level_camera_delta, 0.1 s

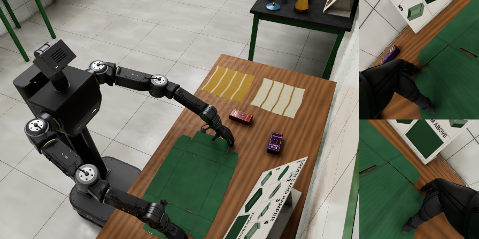R -96 1261 445, -8 100 4, 90 9 -43, 61, tips 13 -10 103, 13 89 104, 5 37 62, -8 34 55, -18 33 50. L 138 1259 926, -7 100 4, -90 -8 43, 81, tips 13 11 103, 18 -89 104, 3 -89 105, -11 -90 102, -24 -88 86. Base. Camera 2075, -5 75 66, 100 7 0

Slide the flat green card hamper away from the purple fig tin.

R501500500500500500499t500500500i500500500m500500500r500500500l500500500 L499502500500500501500t500500500i500500500m500499500 B500500500
